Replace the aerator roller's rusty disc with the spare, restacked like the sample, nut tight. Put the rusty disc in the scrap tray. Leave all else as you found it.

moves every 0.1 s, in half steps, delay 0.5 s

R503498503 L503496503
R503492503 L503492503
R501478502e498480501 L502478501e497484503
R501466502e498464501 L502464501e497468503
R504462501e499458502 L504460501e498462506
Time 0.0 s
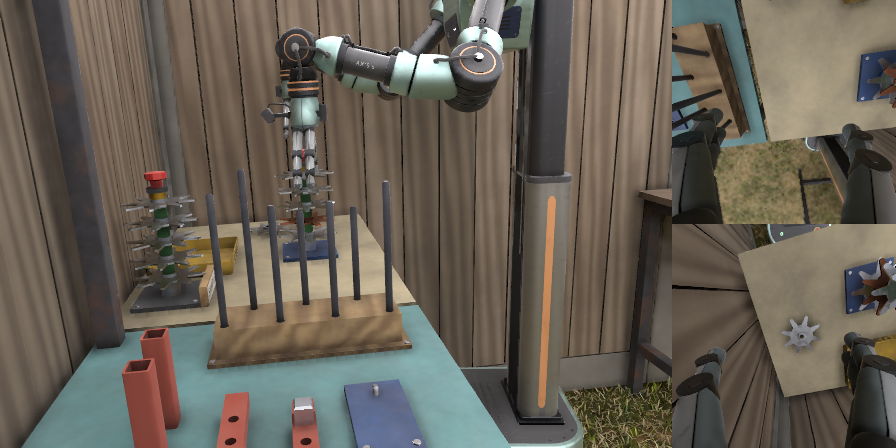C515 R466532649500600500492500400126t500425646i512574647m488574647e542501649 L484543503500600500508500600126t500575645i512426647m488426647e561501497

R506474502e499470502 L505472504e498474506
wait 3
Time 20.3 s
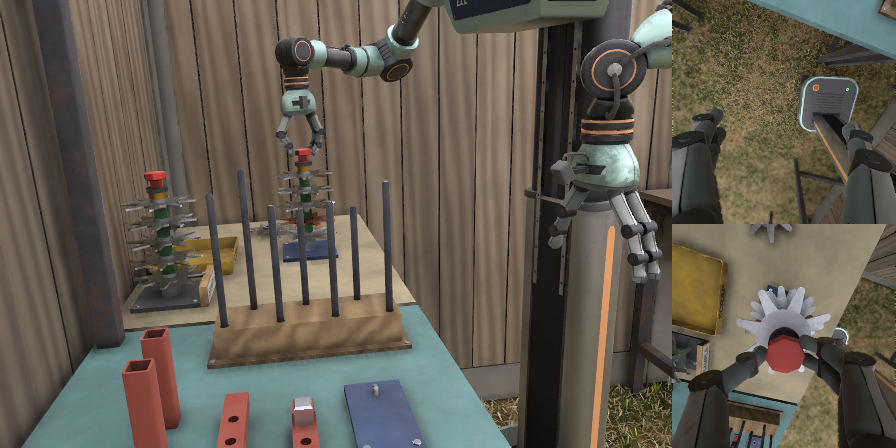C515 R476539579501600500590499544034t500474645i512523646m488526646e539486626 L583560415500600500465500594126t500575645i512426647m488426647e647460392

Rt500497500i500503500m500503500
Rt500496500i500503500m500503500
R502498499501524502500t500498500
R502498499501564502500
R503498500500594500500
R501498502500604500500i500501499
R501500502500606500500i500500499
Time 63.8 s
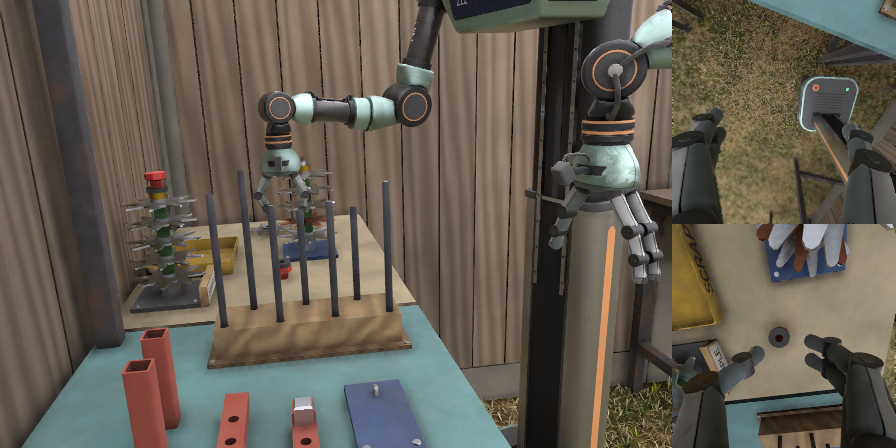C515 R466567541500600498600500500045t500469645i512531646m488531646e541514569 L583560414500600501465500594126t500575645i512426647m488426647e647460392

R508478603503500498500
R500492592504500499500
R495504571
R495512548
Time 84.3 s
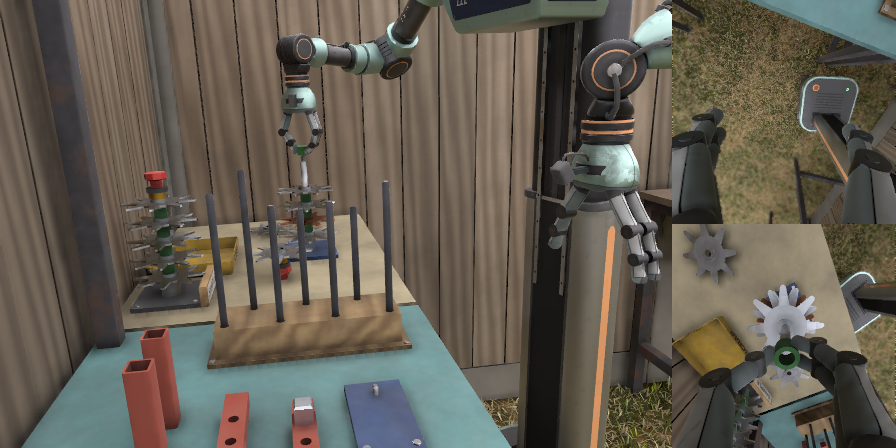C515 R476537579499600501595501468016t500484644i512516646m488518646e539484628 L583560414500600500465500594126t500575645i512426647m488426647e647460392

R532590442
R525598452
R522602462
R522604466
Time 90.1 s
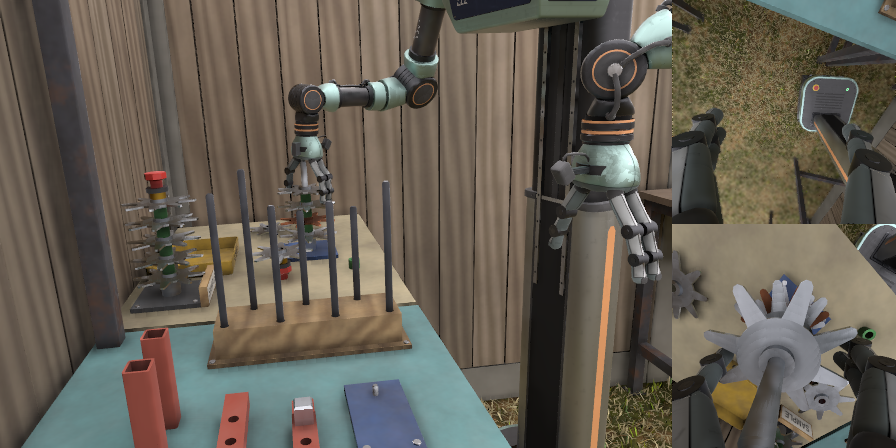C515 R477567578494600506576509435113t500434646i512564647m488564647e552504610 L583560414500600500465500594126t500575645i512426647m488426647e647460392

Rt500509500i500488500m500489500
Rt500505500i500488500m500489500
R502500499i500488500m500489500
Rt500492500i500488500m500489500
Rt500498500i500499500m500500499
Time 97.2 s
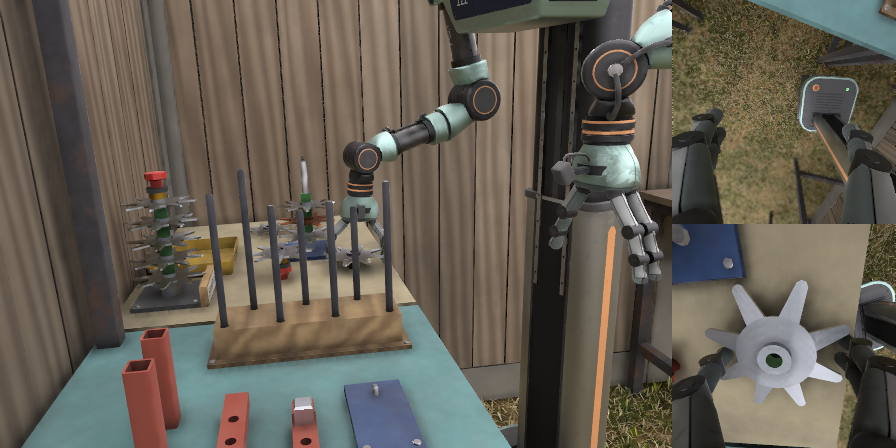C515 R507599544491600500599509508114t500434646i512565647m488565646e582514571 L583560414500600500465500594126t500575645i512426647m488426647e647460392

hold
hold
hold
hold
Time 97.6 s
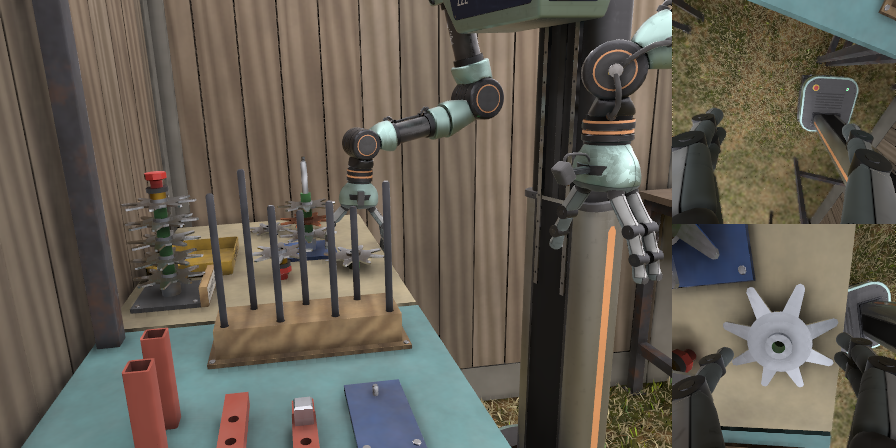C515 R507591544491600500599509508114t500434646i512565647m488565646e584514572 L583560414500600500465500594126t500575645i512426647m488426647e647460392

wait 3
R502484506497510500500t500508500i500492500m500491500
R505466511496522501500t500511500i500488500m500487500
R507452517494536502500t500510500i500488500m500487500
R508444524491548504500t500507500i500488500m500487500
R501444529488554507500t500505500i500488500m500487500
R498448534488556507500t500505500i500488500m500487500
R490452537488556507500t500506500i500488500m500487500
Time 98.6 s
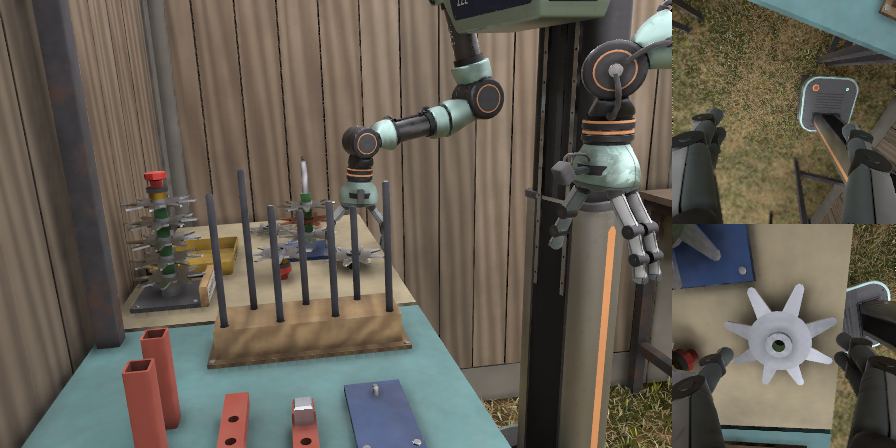C515 R507590545492600499599509506111t500435646i512564647m488564646e584514572 L583560414500600500465500594126t500575645i512426647m488426647e647460392

R482456540487556509500t500508500i500488500m500488500
R477462544485558511500t500509500i500488500m500490500
R474466546485558511500t500510500i500495500m500495500
R467468546485556511500t500509500i500495500m500496500
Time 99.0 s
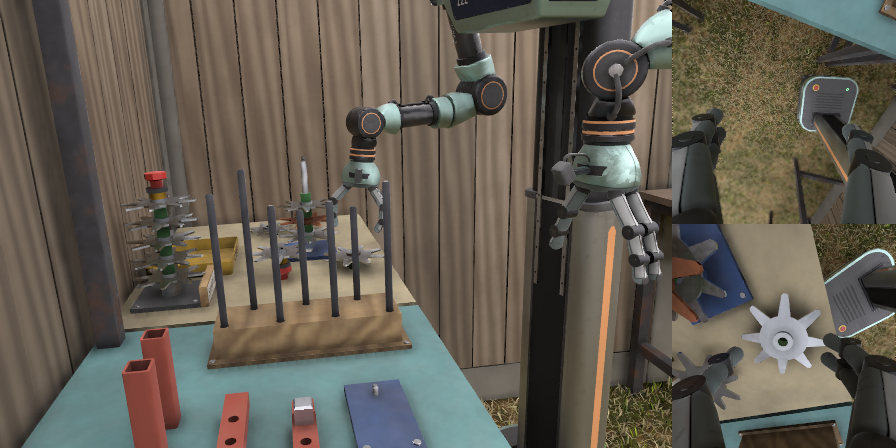C515 R508579549488599496596511473085t500446646i512549647m488547646e588511580 L583560414500600501465499594126t500575645i512426647m488426647e647460392

R461472548485556511500t500511500i500497500
R455478550487558509500t500501500
R449482549487558509500t500506499i500493499m500494499
R443488547490558510500t500502500i500499500m500500501
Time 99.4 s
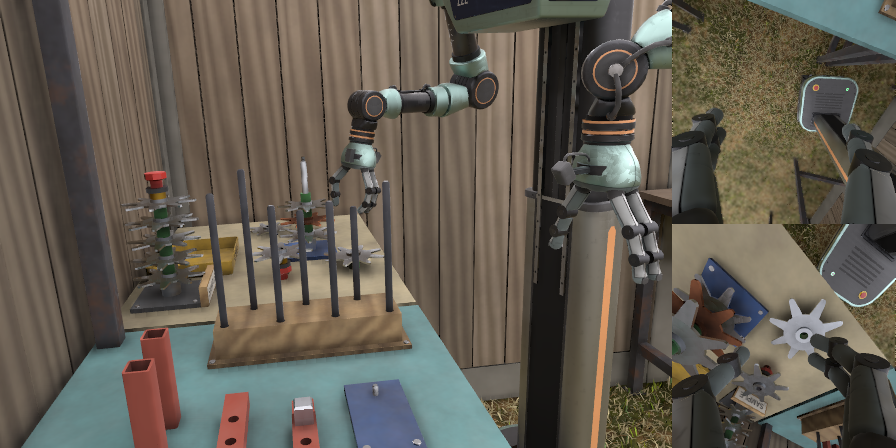C515 R504570557479598493576512436063t500454646i512535647m488533646e587506597 L583560414500600501465499594126t500575645i512426647m488426647e647460392

R439494545490558507500t500508499i500496499m500496500
R439500539492554506500t500503500i500502500m500502500
R445504530494546505500t500502500m500501500
R460510519496538505500
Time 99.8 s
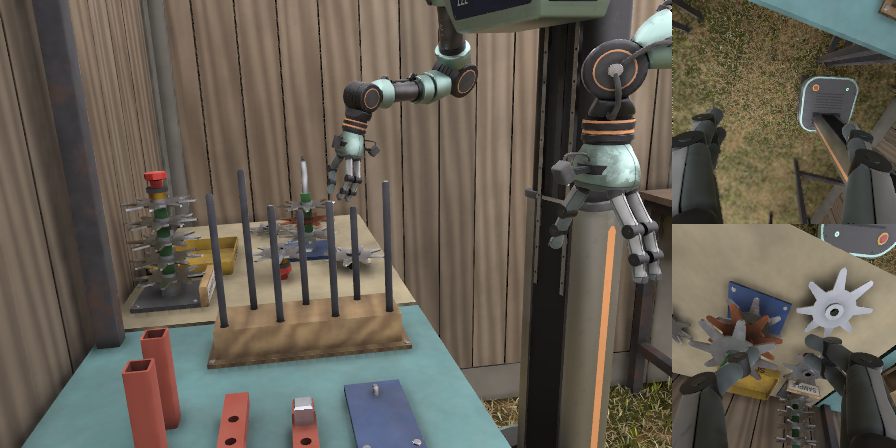C515 R496564567469595495542508410048t500465646i512530647m488530646e578498616 L583560414500600500465500594126t500575645i512426647m488426647e647460392

R474516512498530504500
R491522504500516503500m500501500
R498522501
R503514500
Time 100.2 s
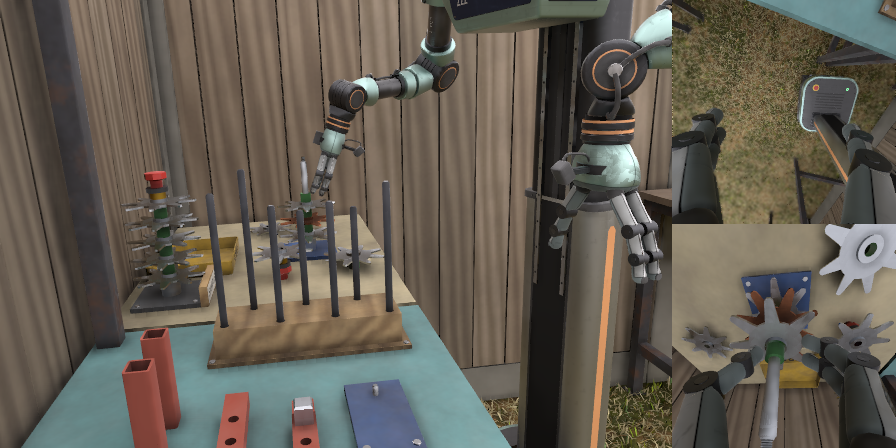C515 R483563577463593502502503400041t500469645i512527646m488527647e568495622 L583560414500600500465500594126t500575645i512426647m488426647e647460392

hold
hold
hold
Rt500504500i500497500m500496500
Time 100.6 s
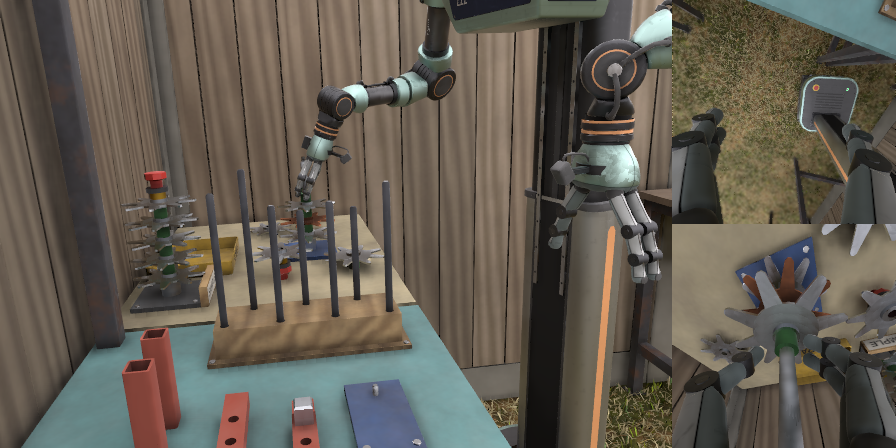C515 R476566580462592508480500402043t500469645i512529646m488529647e566500616 L583560414500600500465500594126t500575645i512426647m488426647e647460392

Rt500512500i500489500m500488500
hold
Rt500512500i500489500m500488500
Rt500503499i500498499m500498499
Rt500507497i500494498m500494498
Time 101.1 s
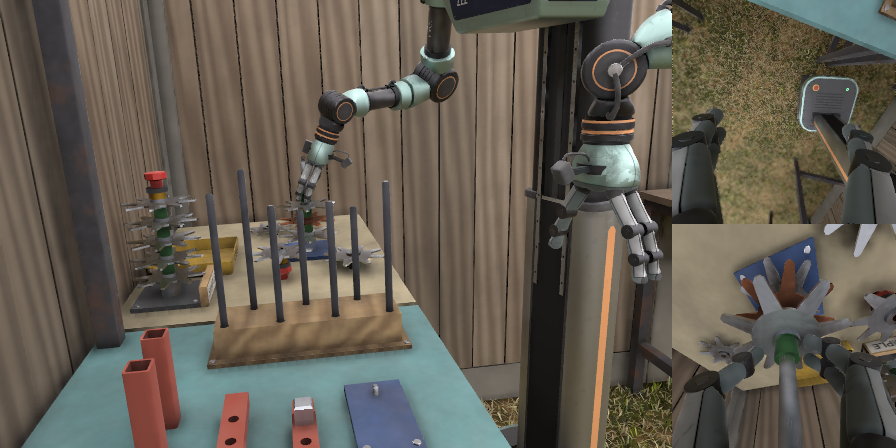C515 R477568580462592508481500402043t500469645i512529646m488529647e567501614 L583560414500600500465500594126t500575645i512426647m488426647e647460392

R500500503t500514493i500488495m500489495
Rt500519491i500484494m500485494
Rt500517493
R501496502i500483494m500486495
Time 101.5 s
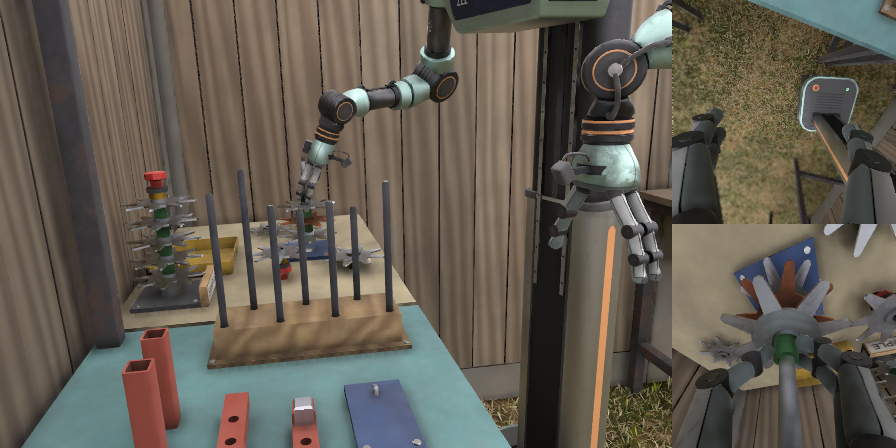C515 R477568579462592508481500402022t500481645i512520647m488519647e567501614 L583560414500600500465500594126t500575645i512426647m488426647e647460392

R501484502500502500500t500511496i500487496m500490497
R501466502500504500500
R501444502500504500500t500512495i500487496m500489496
R501426502500506500500t500514494i500486495m500488495
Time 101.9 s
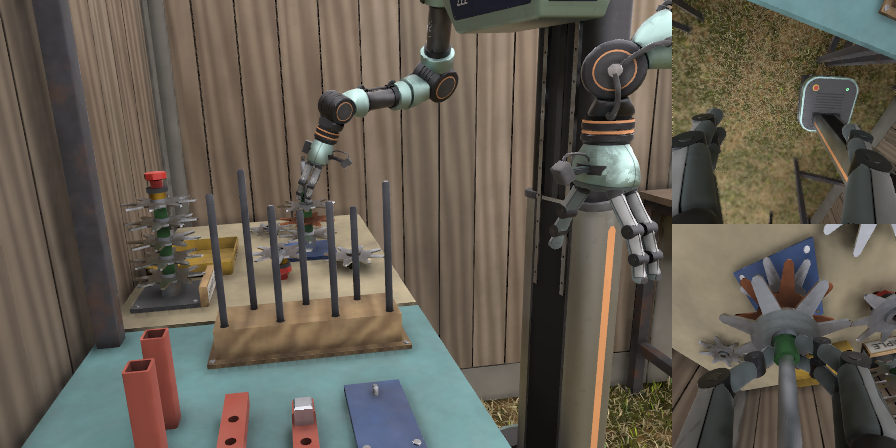C515 R476568579462592508481500402017t500484644i512520646m488517646e566501614 L583560414500600500465500594126t500575645i512426647m488426647e647460392

R500408500500508500500t500515493m500487495
R498400501500508500500t500517493i500484495m500486495
R500406500500506500500
R503422498500504500500
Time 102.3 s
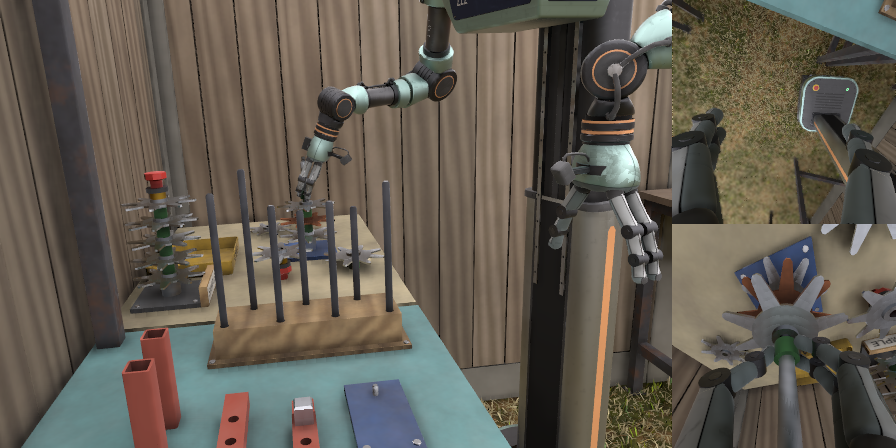C515 R477565579462592508479500402017t500484644i512519646m488517646e565500616 L583560414500600500465500594126t500575645i512426647m488426647e647460392

R515454479502498499500i500485494
R529480459502490496500
R540508446501482494500
R544526445502476496500
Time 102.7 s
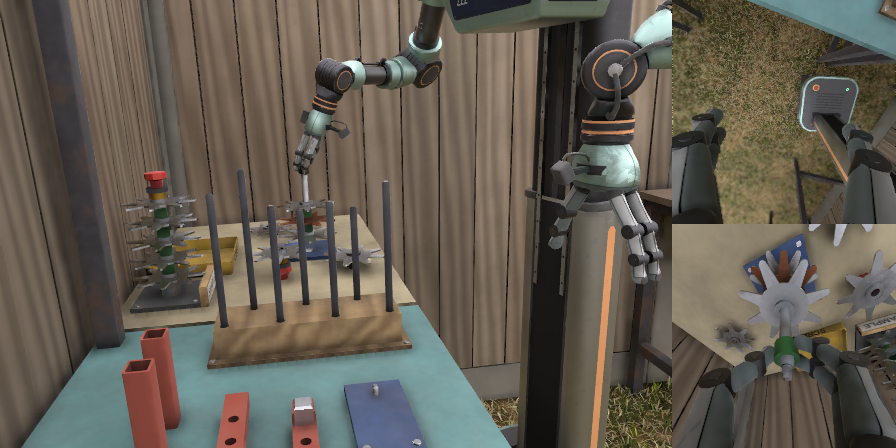C515 R477547579463592510474500403016t500484644i512518646m488516646e556488628 L583560414500600500465500594126t500575645i512426647m488426647e647460392

R544548448502474496500
R541574455502470496500
R537594463500466497500
R536606469497466500500
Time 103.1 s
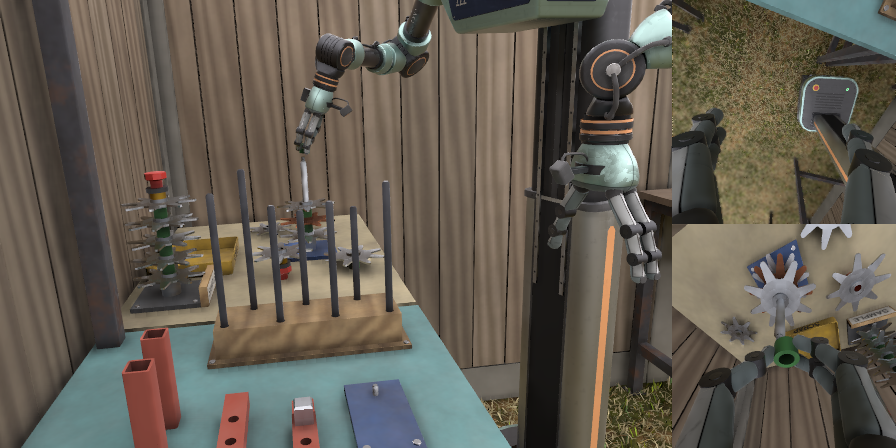C515 R478536577463592511475501403016t500484644i512517646m488516646e552486630 L583560415500600500465500594126t500575645i512426647m488426647e647460392

R535600470497470502500
R535596467497472502500
R536590464496472505500
R534578465496476505500
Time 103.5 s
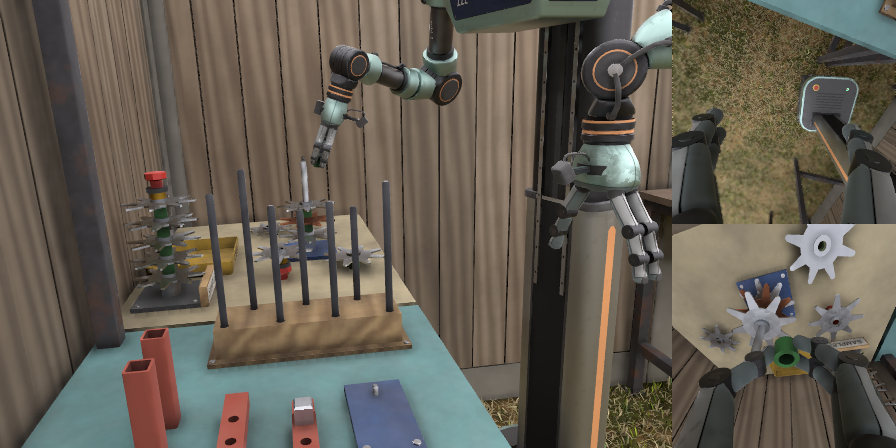C515 R488546564465594505495503400016t500484644i512517646m488516646e571505609 L583560414500600500465500594126t500575645i512426647m488426647e647460392

R530568466497480502500
R526558468498482501500
R522548472498484501500
R519540479498486501500
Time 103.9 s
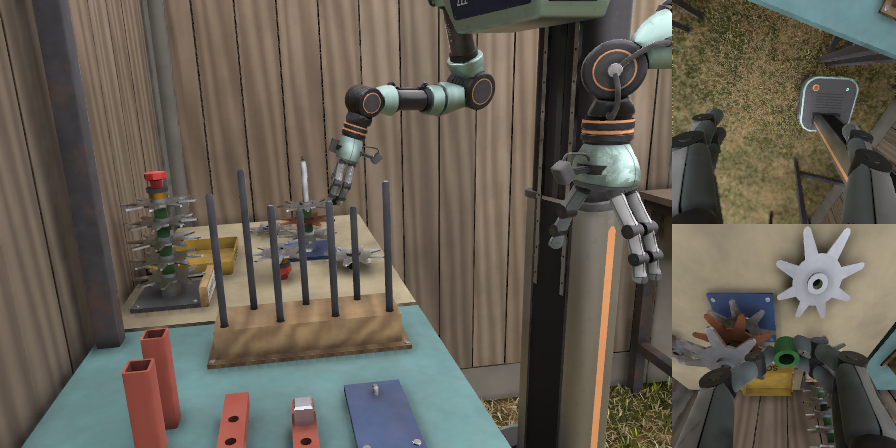C515 R495568556465594495518502402016t500484644i512517646m488516646e587508594 L583560414500600500465500594126t500575645i512426647m488426647e647460392

R512532486498490501500
R506526495
R500518500
R500508503
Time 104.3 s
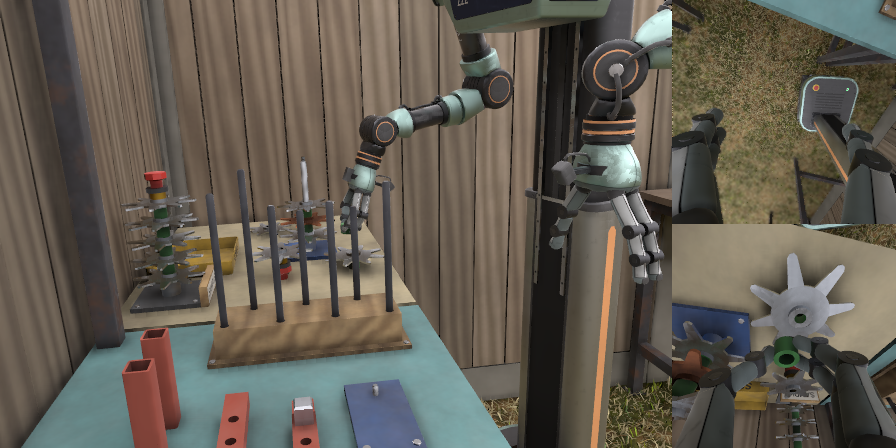C515 R502584549464593488533501406016t500484644i512517646m488516646e594508584 L583560414500600500465500594126t500575645i512426647m488426647e647460392

hold
hold
hold
R500502503t500510496i500492497m500492497
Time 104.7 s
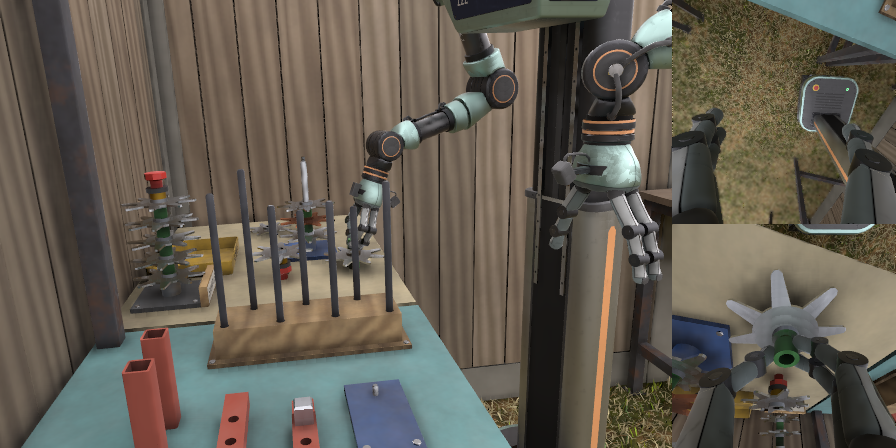C515 R505591545464592485540500408016t500484644i512517646m488516646e595508580 L583560414500600500465500594126t500575645i512426647m488426647e647460392

R500504503t500501500i500499500m500499500
Rt500499500i500501500m500501500
R498500501t500497500i500502500m500503500
R498484501t500497500i500503500m500504500
R498464501t500493500i500507500m500507500
R499456506501506502500t500483500i500516500m500516500
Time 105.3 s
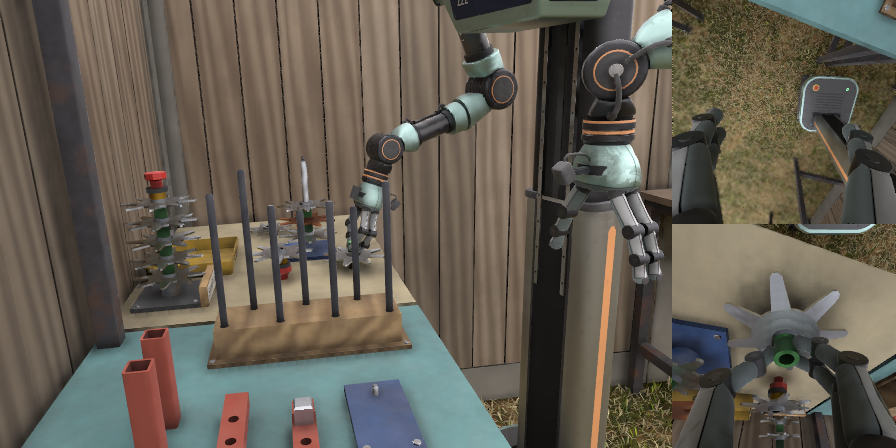C515 R505592545465592485540500408016t500484644i512518646m488516646e594509580 L583560414500600500465499594126t500575645i512426647m488426647e647460392

R498454511503512500500t500477500i500523500m500523500
R495452516507518500500t500472500i500527500m500527500
R491450521510520500500t500472500i500529500m500529500
R487452527510522500500t500477500i500524500m500525500
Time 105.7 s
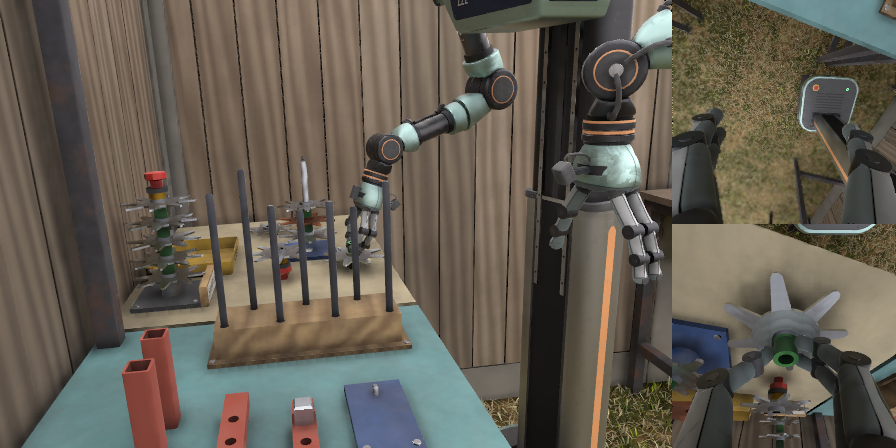C515 R505592545465592485540500408021t500481645i512519646m488519646e594509580 L583560414500600500465500594126t500575645i512426647m488426647e647460392

R485454531511524502500i500516500
R479460533511526502500t500490500
R476464535510528503500
R471470538506526505500
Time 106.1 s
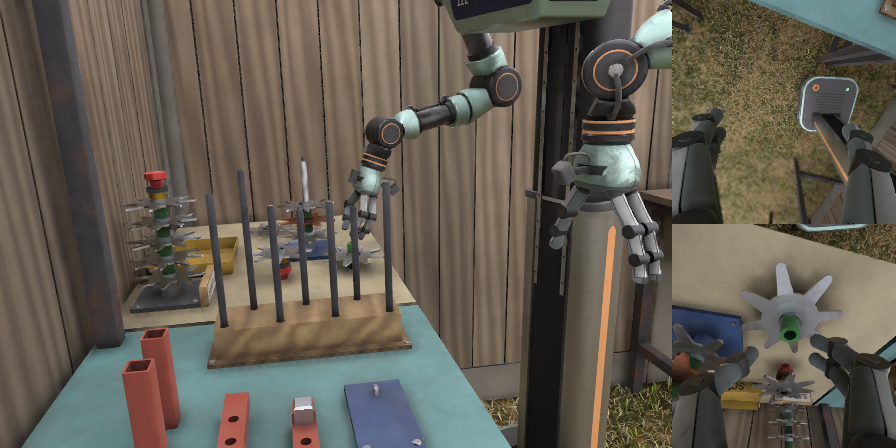C515 R504582547463593490533503406064t500459645i512540646m488540647e597507580 L583560414500600500465500594126t500575645i512426647m488426647e647460392

R467476539504526505500t500500501
R462482540499524506500t500501500
R461488541496522508500
R459494539493520508500
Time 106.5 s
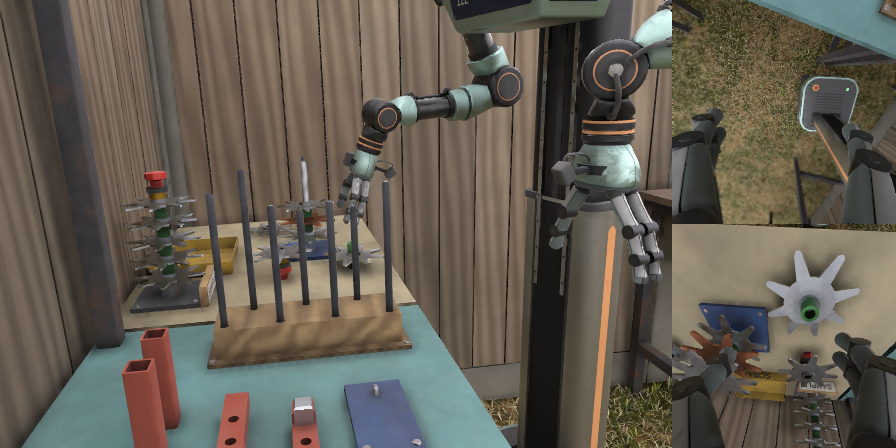C515 R501572553462592504516510402111t500436645i512564647m488564647e597508579 L583560414500600500465500594126t500575645i512426647m488426647e647460392

R458496538490518507500
R458498538489518505500
R457500536489516505500
R461504531489514505500
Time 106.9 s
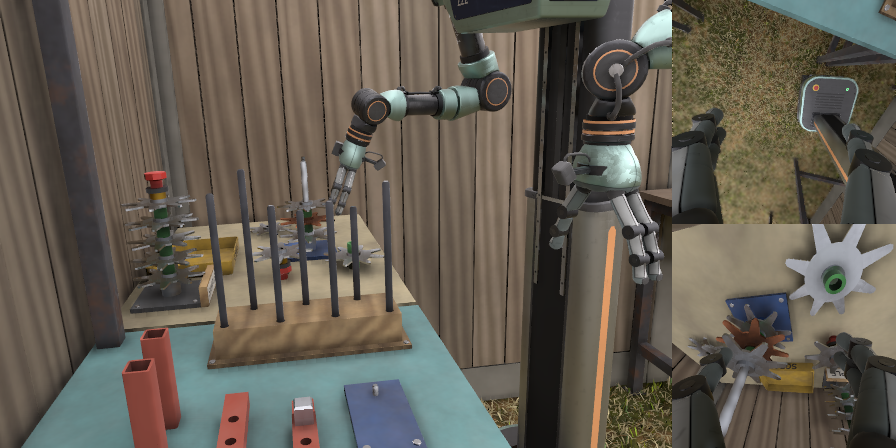C515 R494567561460591513497513401114t500433646i512565647m488564647e590510584 L583560414500600501465499594126t500575645i512426647m488426647e647460392

R464504529491512504500
R470504524494510505500
R475504520494508505500
R487510512497506502500
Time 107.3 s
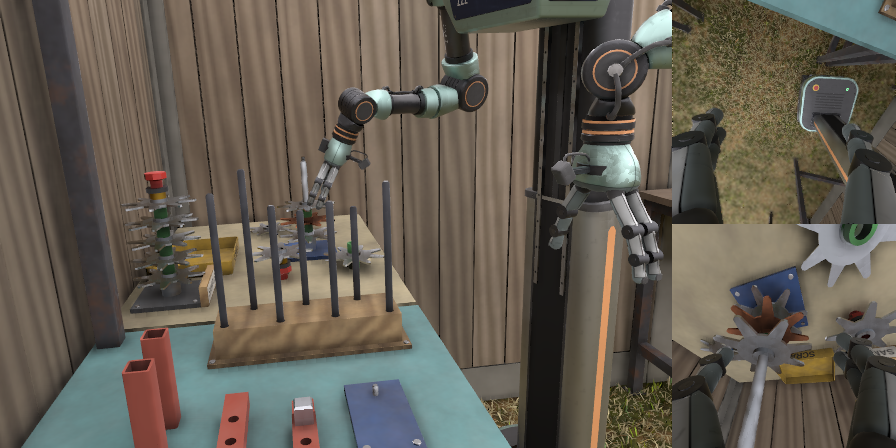C515 R485566569458590513482506402113t500434646i512565647m488564647e580508598 L583560414500600500465499594126t500575645i512426647m488426647e647460392

R493514508498504501500
R498518501
R500522500
R500522500
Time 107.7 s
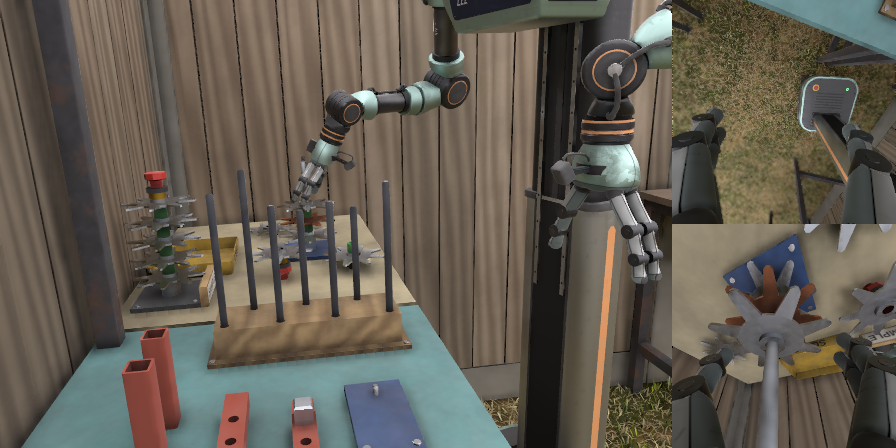C515 R477567575456589511473499404113t500434646i512565647m488564647e572505607 L583560414500600500465500594126t500575645i512426647m488426647e647460392

R501518502
R501514502
R501510502
hold
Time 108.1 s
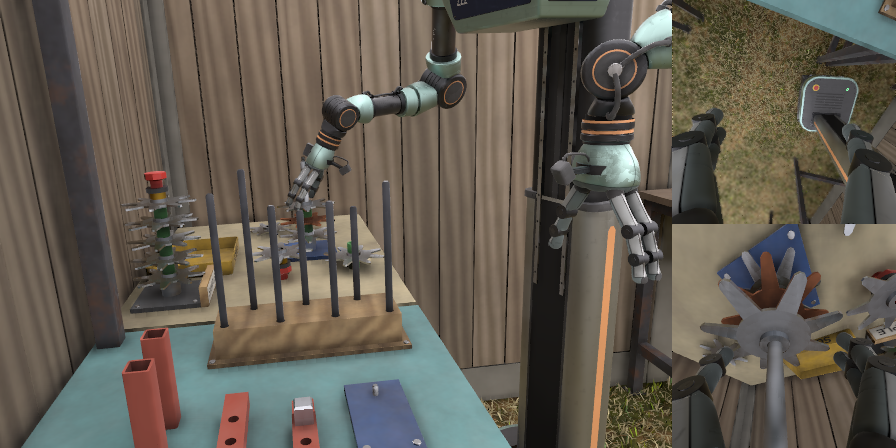C515 R475570577455589511470497405113t500434646i512565647m488564647e570506607 L583560414500600500465500594126t500575645i512426647m488426647e647460392

hold
hold
hold
Rt500504500i500496500m500496500
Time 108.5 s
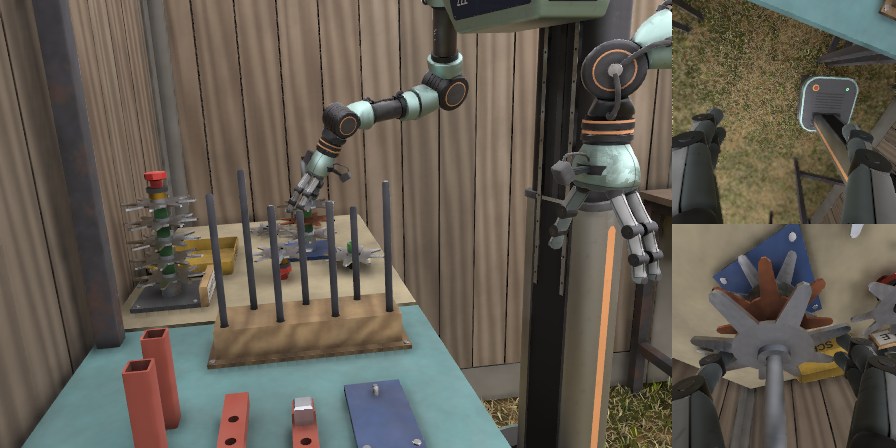C515 R475574577455589511470497405113t500434646i512565647m488564647e571507605 L583560414500600500465500594126t500575645i512426647m488426647e647460392

Rt500512500i500488500m500488500
hold
Rt500509500i500489500m500489500
Rt500506500i500488500m500503500
Rt500506500i500489500
Rt500503500i500501500m500499500
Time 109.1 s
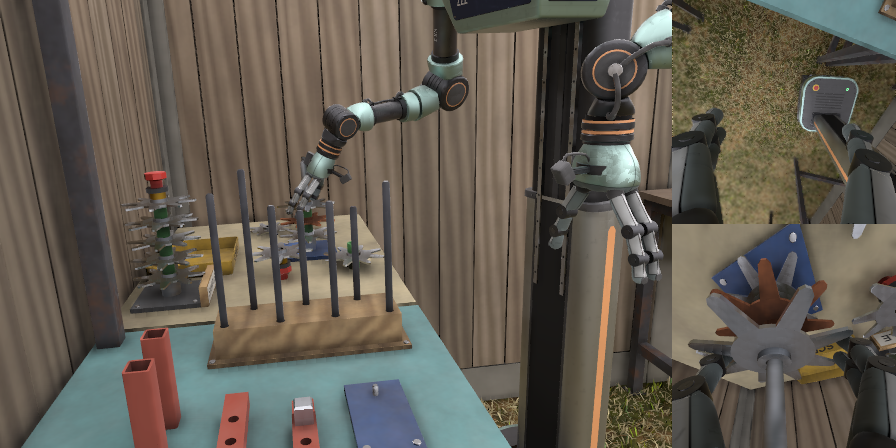C515 R475575577455589511470497405110t500436646i512563647m488563647e571507604 L583560414500600500465500594126t500575645i512426647m488426647e647460392

Rt500502501i500498500m500491500
Rt500508502i500494501m500485501
Rt500515501i500488500m500482501
Rm500484501
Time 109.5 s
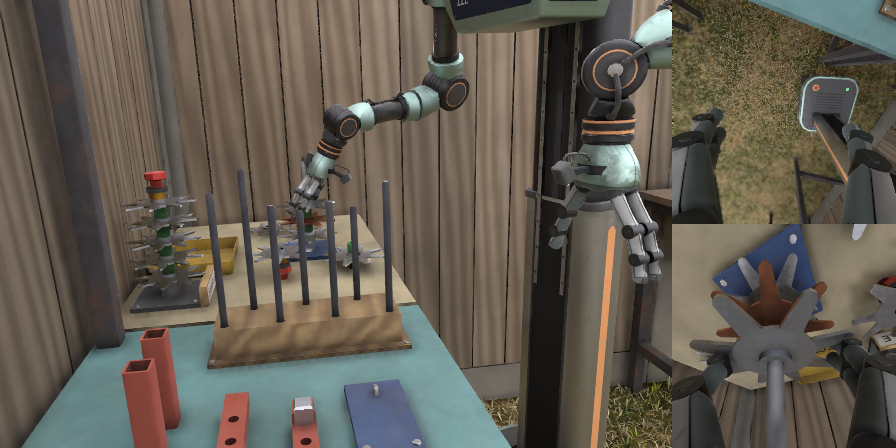C515 R475575577455589511470497405092t500444645i512550647m488557647e571507604 L583560414500600500465500594126t500575645i512426647m488426647e647460392

Rt500518500i500487499m500481500
hold
hold
R498494501499500496500
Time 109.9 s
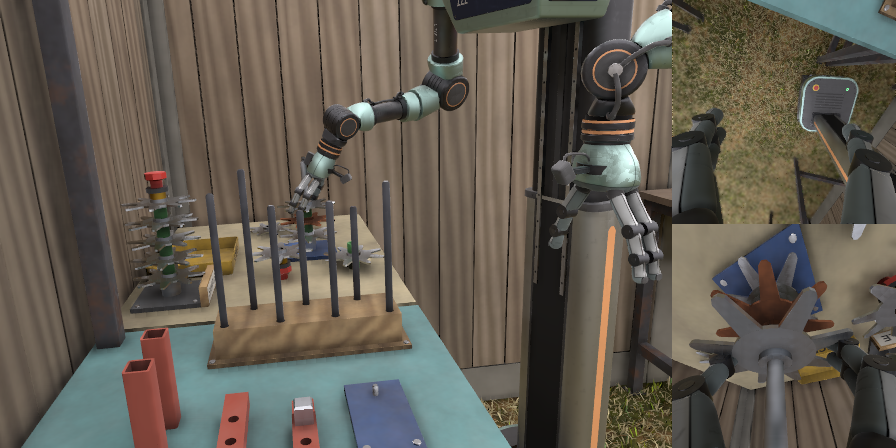C515 R475575577455589511470497405090t500444646i512547647m488556646e571507604 L583560414500600500465500594126t500575645i512426647m488426647e647460392

R498490501497500492500
R498486501497498490500
R498484501497498490500
hold
hold
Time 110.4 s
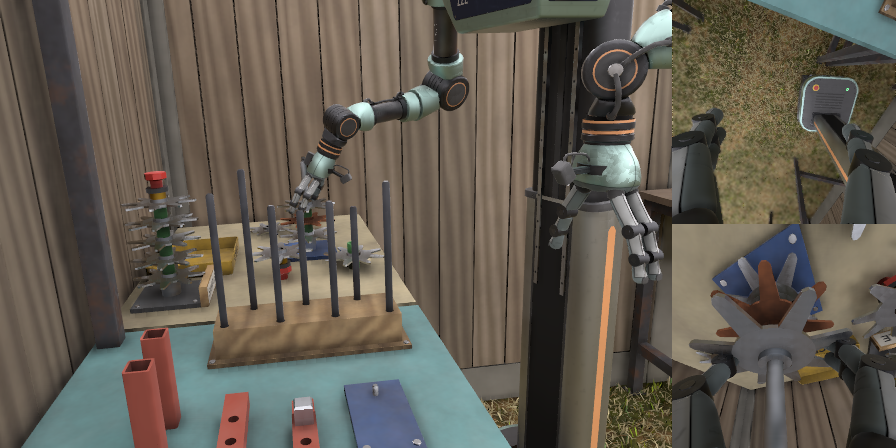C515 R475575577455589511470497405087t500445646i512545647m488554646e571507604 L583560414500600500465500594126t500575645i512426647m488426647e647460392

hold
hold
R501482502t500522499i500488499m500481500
R501462502499500498500t500529498i500482498m500475499
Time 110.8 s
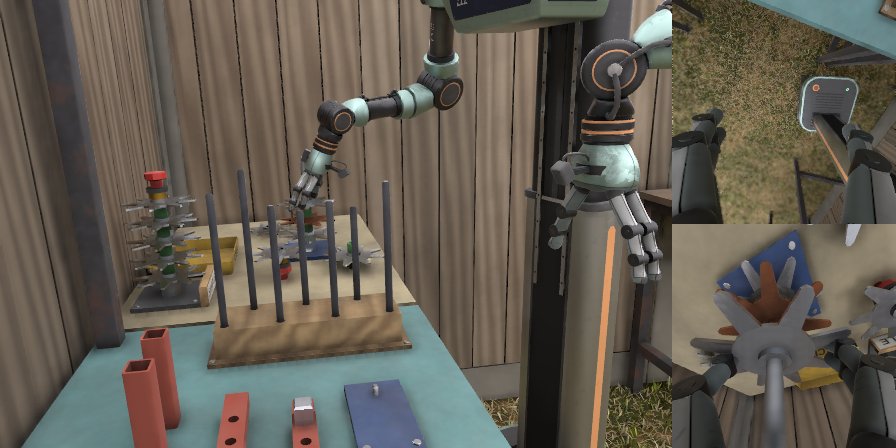C515 R475573577462592509470497405086t500445646i512544647m488553646e568506607 L583560414500600500465500594126t500575645i512426647m488426647e647460392

R501438502t500530497i500481498m500474499
R501418502
R501396502
R501386502m500473499
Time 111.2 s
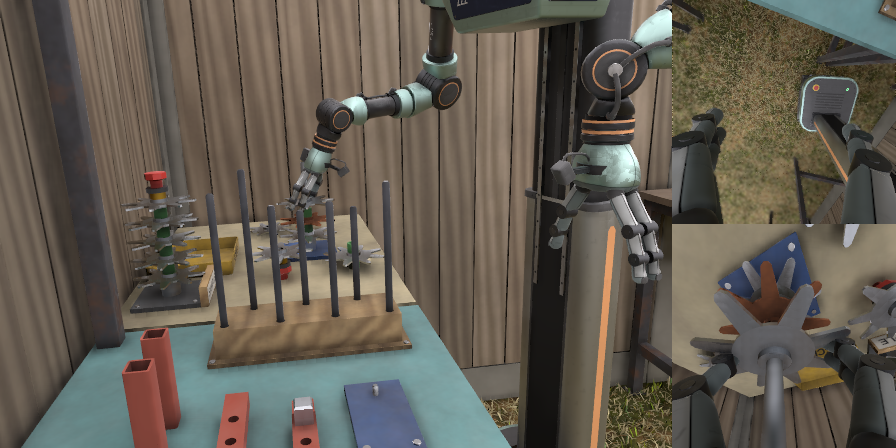C515 R475573577462592509470497405086t500445646i512544647m488553646e567506607 L583560414500600500465500594126t500575645i512426647m488426647e647460392

R501396502
R503416498
R512444479500496497500
R524468458499490496500
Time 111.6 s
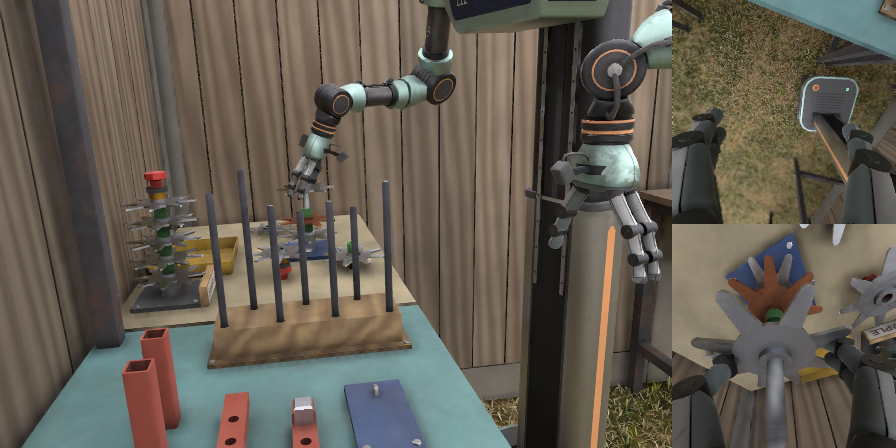C515 R475564577463592508470496405085t500447646i512544647m488553646e564501615 L583560414500600500465500594126t500575645i512426647m488426647e647460392

R536484437500486493500
R544490424499482491500
R546506417497476492500
R544526421497470492500
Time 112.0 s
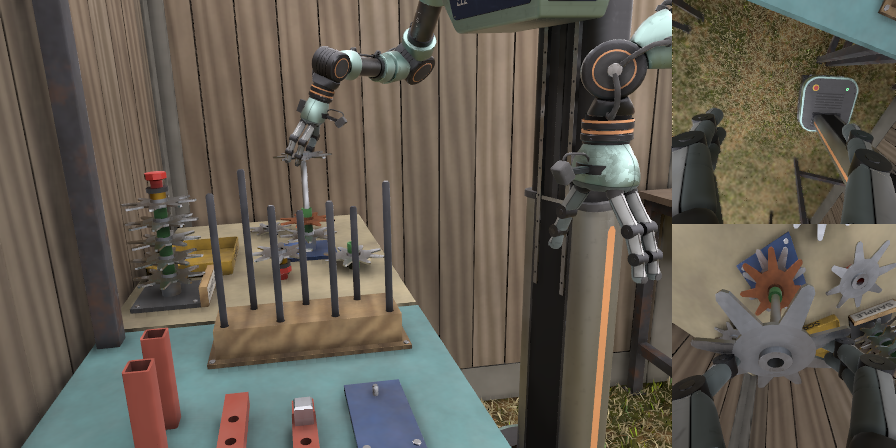C515 R475541577463592508470496405084t500447646i512544647m488553646e552487629 L583560414500600500465500594126t500575645i512426647m488426647e647460392

R543552434496464495500
R541574451497460500500
R539588469498462504500
R539594479498464504500
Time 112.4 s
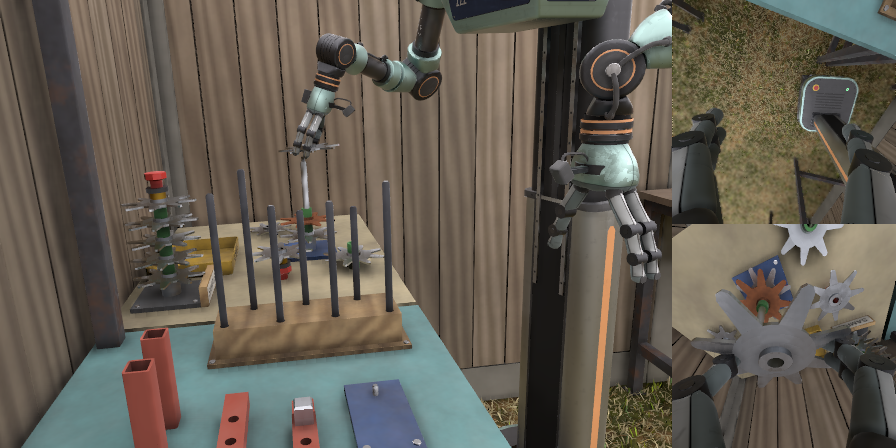C515 R481537565467594504480497402084t500447646i512544647m488553646e558501614 L583560415500600500465500594126t500575645i512426647m488426647e647460392

R538590485499468506500
R537586486500472507500
R535578487500476507500
R533570488499478506500
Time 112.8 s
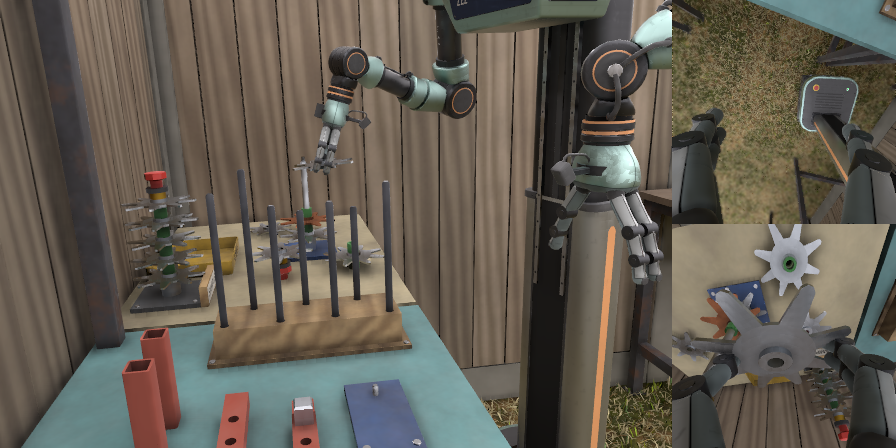C515 R490548550470595494504495400084t500447646i512544647m488553646e575512590 L583560414500600501465500594126t500575645i512426647m488426647e647460392

R529560492498482504500
R525552494500484503500
R519544496500486503500
R512538496501490502500
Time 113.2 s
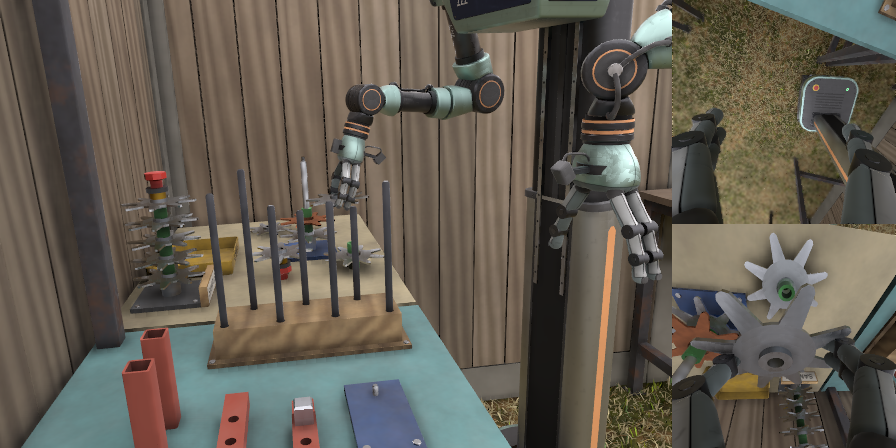C515 R497565546469594487526495404084t500447646i512544647m488553646e589510584 L583560414500600500465500594126t500575645i512426647m488426647e647460392

R506528498500494500500
R503522500
R501512502
R500502503
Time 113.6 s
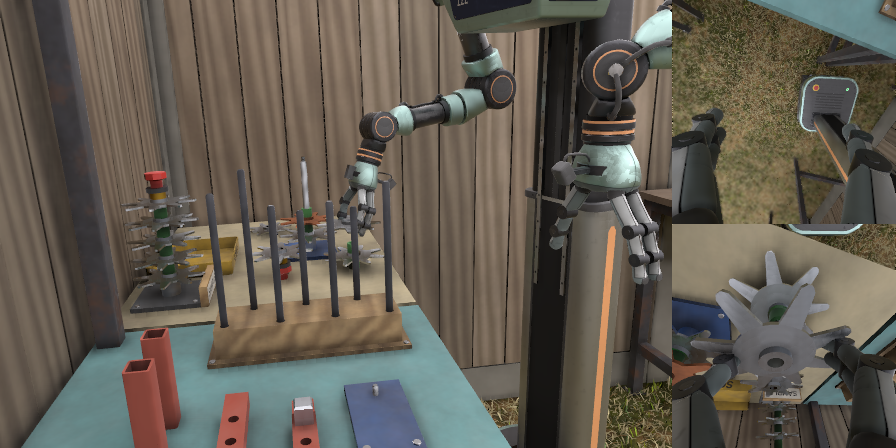C515 R503580543468593482540496409084t500447646i512544647m488553646e594508582 L583560414500600500465499594126t500575645i512426647m488426647e647460392

hold
hold
Rt500524499i500483498m500476499
R501500502t500512501i500492500m500489501
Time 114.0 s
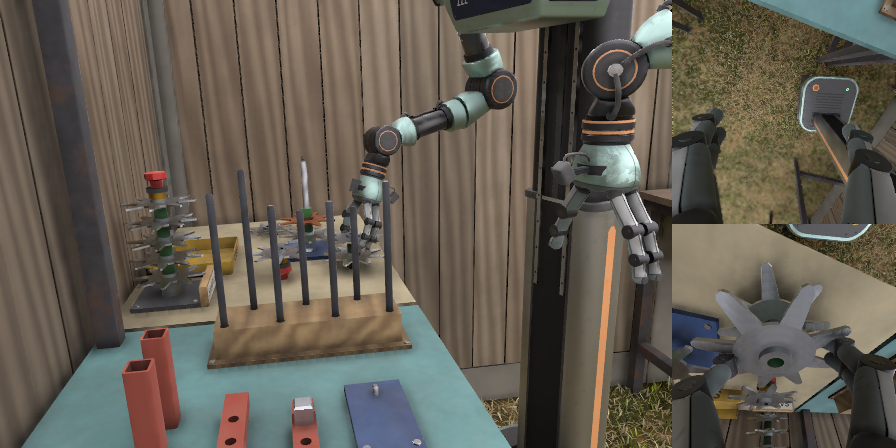C515 R505589542468593480546496412084t500447646i512544647m488553646e594509581 L583560414500600500465500594126t500575645i512426647m488426647e647460392

Rt500499500i500500501m500501500
Rt500498500i500502500m500502500
Rt500498500i500503500m500503500
Rt500497500i500503500m500503501
Rt500492499i500515499m500509500
Rt500487499i500522498m500513500
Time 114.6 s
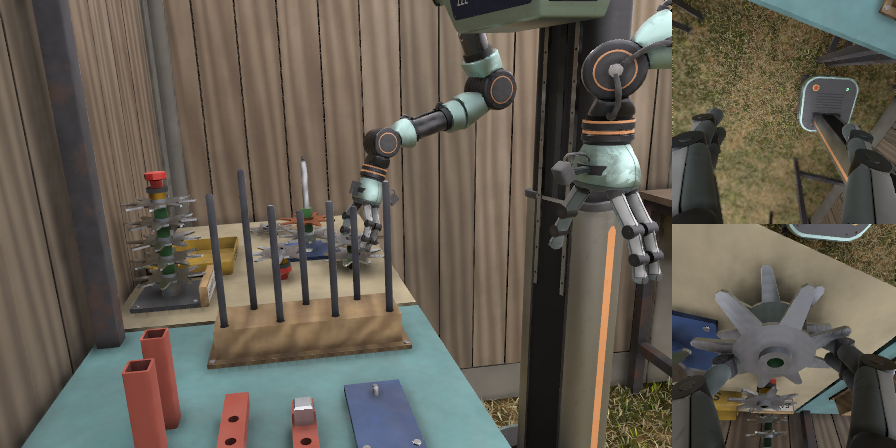C515 R505589542468593480546496411086t500446646i512544647m488554646e594509581 L583560414500600500465500594126t500575645i512426647m488426647e647460392

Rt500487499i500521498m500513500
Rt500495500i500509499m500504500
Rt500501500i500501500m500496500
R498498501t500504501i500497501
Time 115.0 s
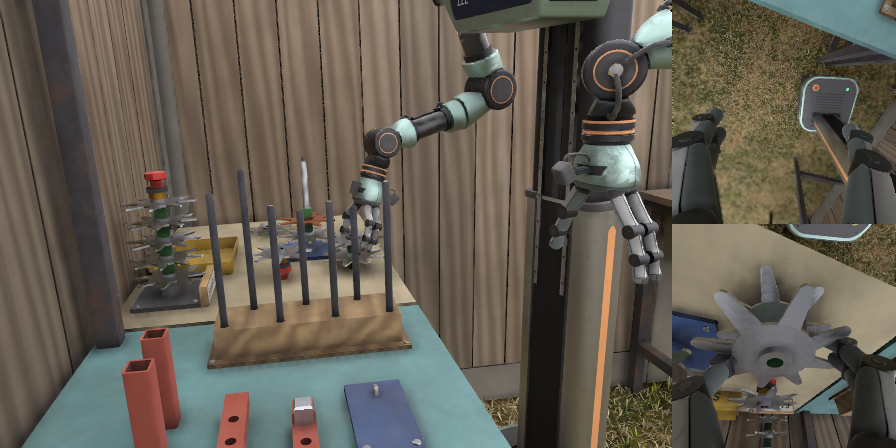C515 R505589542468593480546496411092t500443646i512547647m488558646e594509581 L583560414500600500465500594126t500575645i512426647m488426647e647460392

R498484501
R500466503m500499500
R501454502
R501454502
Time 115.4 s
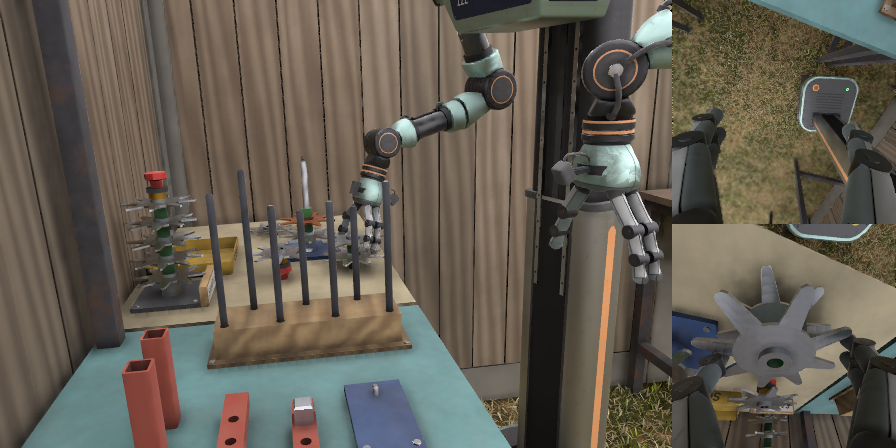C515 R506589542468593480546497411121t500431645i512568646m488570646e594509581 L583560414500600500465500594126t500575645i512426647m488426647e647460392

R500470500
hold
hold
R500500503
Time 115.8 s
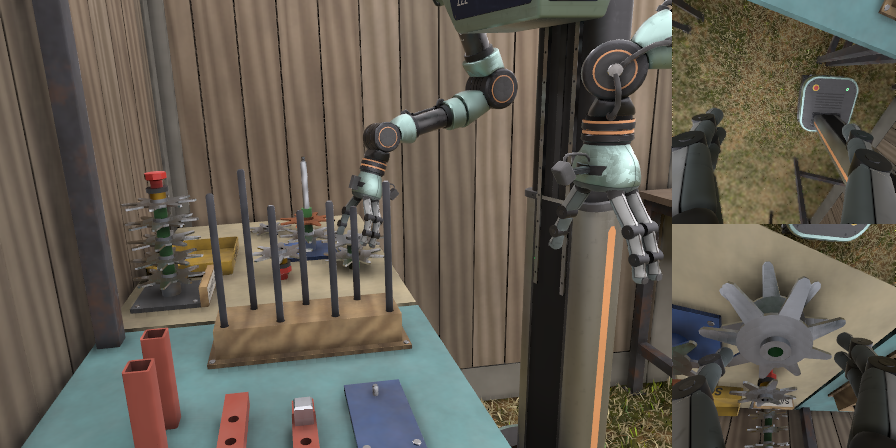C515 R505586542468593480546497411114t500434646i512565647m488565646e595508581 L583560414500600500465500594126t500575645i512426647m488426647e647460392

hold
hold
hold
R494496509500502500500t500507500i500492500m500491500
R487492517500506500500t500511500i500488500m500487500
